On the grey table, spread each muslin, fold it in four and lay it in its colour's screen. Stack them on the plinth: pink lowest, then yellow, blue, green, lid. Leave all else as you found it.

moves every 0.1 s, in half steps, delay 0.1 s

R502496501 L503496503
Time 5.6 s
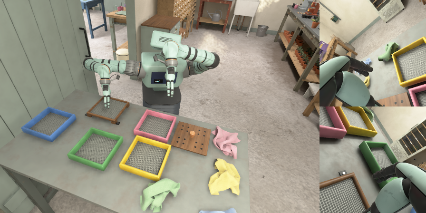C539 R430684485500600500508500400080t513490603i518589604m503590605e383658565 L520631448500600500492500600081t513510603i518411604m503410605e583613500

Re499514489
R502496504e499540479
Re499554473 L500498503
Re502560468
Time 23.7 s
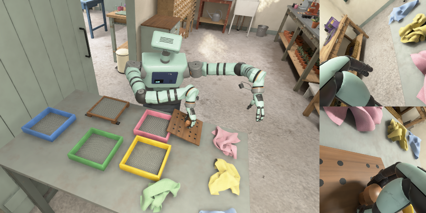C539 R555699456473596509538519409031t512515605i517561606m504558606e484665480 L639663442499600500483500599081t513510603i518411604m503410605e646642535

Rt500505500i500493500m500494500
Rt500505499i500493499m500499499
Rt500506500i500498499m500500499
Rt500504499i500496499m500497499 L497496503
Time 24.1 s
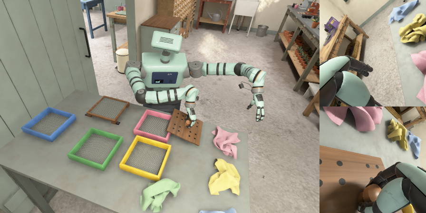C539 R555699456473596509538519409020t513521605i518554606m504554605e484665480 L639663442499600500483500599081t513510603i518411604m503410605e646642535

Rt501508498i500494498m500494498
Rt501509498i500492498
hold
R497494503t500509498m500496499
R499492502
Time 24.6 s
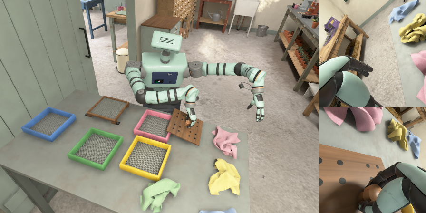C539 R555699456473596508538519409018t513521605i518552605m503552605e484665480 L639663442499600500483500599081t513510603i518411604m503410605e646642535

R499488502500502503500
R500486503
R502482501t500509498
R503476500
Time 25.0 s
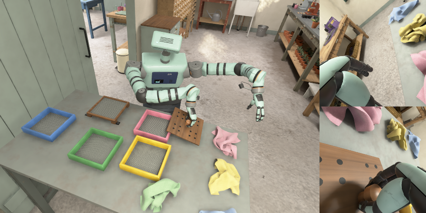C539 R555697456471595509537520409017t513522604i518552605m503552606e485663480 L639663442499600500483500599081t513510603i518411604m503410605e646642535

R504472501t500511497i499492497m500495498
R503472503500500497500t501512497i499491497
R494474501496500492500t501513497
R487476500496502486500
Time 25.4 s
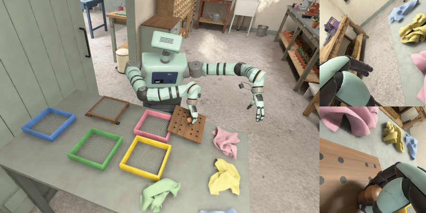C539 R556693456473596509537519409016t513523604i518552605m503552606e486661480 L639663442499600500483500599081t513510603i518411604m503410605e646642535

R482478500495504483500m501495498
R482478500495504483500t501512497i499491497
R484476500494502485500
R484476500494502485500
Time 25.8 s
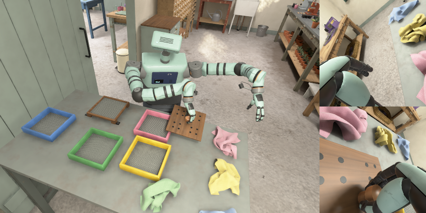C539 R553689455485599505537510407016t513523604i518552605m504552606e479661478 L638663442499600500483500599081t513510603i518411604m503410605e646642535

R483478502495504483500
R483478502495504483500
R486480501496502486500e481516498
R489486501496502492500
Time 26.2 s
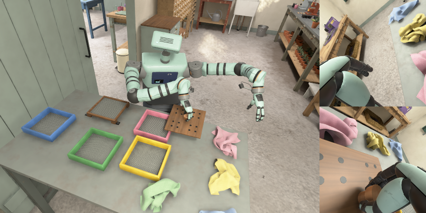C539 R551685455498600501535501406016t513523604i518552605m504552606e472663477 L639663442499600500483500599081t513510603i518411604m503410605e646642535

hold
hold
hold
hold
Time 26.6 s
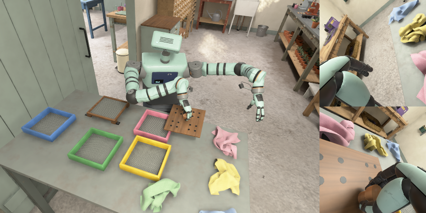C539 R550684454500600500535500406016t513523604i518552605m504552606e471664477 L639663442499600500483500599081t513510603i518411604m503410605e646642535

hold
R499494504
hold
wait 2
R485496503
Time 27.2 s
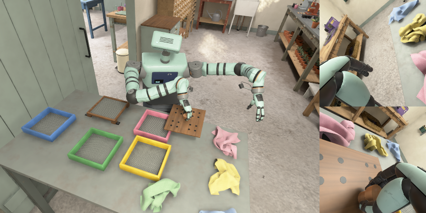C539 R550684455499600500535500406016t513523604i518552605m504552606e471664477 L639663442499600500483500599081t513510603i518411604m503410605e646642535

R469496503499502502500
R453496503497504503500
R445496501497506503500
R442494502497508503500
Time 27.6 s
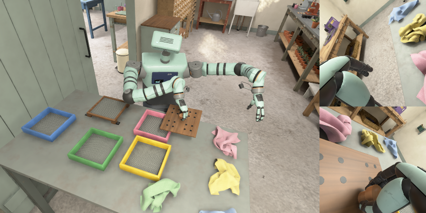C539 R541685455498600498532499405016t513523604i518552605m504552606e463663476 L639663442499600500483500599081t513510603i518411604m503410605e646642535

R441494503496508505500
R441496503496506505500
R443496503498506506500e456502503
R441496503498506506500
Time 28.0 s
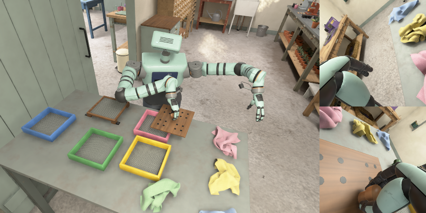C539 R529685455495600496527497404016t513523604i518552605m504552606e453662476 L639663442499600500483500599081t513510603i518411604m503410605e646642535

R441496503496506505500
R441496503496508505500
R442494502498508506500
R442494502499506504500
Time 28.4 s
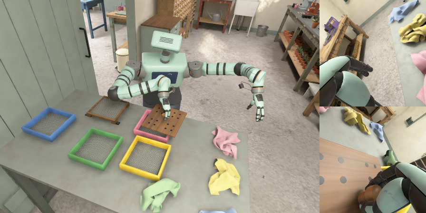C539 R518685455492599493523495403016t513523604i518552605m504552606e444660478 L639663442499600500483500599081t513510603i518411604m503410605e646642535

R442496502497506503500e456506513
R441496503496506505500
R442496505496508505500
R444496509497510503500
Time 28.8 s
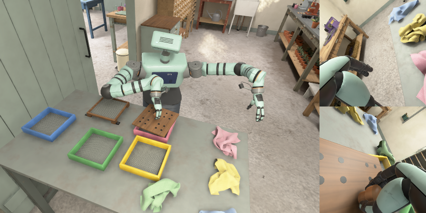C539 R505685455489599492519494402016t513523604i518552605m504552606e434660481 L638663442499600500483500599081t513510603i518411604m503410605e646642535

R443496513500512503500
R442494517502514501500
R444494519500514500500
R445494517500514500500e459494526
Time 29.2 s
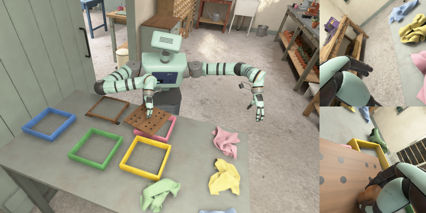C539 R493685458487599492510493401016t513523604i518552605m504552606e423656486 L639663442499600500483500599081t513510603i518411604m503410605e646642535

R445496517502514501500
R445496517502514501500
R444496519500514500500
R444494519500514500500
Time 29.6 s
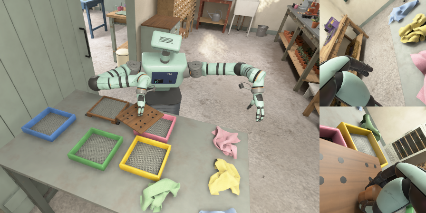C539 R479685462487599494498493400016t513523604i518552605m504552606e411652495 L638663442499600500483500599081t513510603i518411604m503410605e646642535

R446494518502514501500
R445494517502514501500
R445496517500514500500
R445496517499514502500
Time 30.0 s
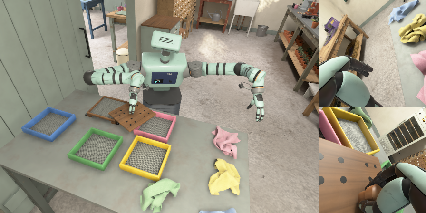C539 R468685466486599495489494401016t513523604i518552605m504552606e404650502 L638663442499600500483500599081t513510603i518411604m503410605e646642535

R445494517499514502500
R446496518502514501500e467492548
R446496518502514501500e472522541 Le499506494
R445496517500514500500e473550537
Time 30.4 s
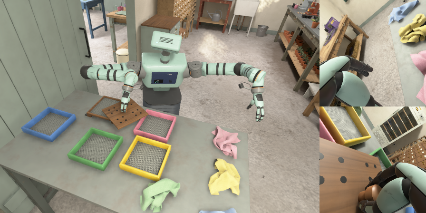C539 R457685469485599497479494403016t513523604i518552605m504552606e397646514 L638663442499600500483500599081t513510603i518411604m503410605e646642535

R446496516500512500500e479552532
R466498511502508501500e487538516
R488496506e497518500
R499494502e501504496
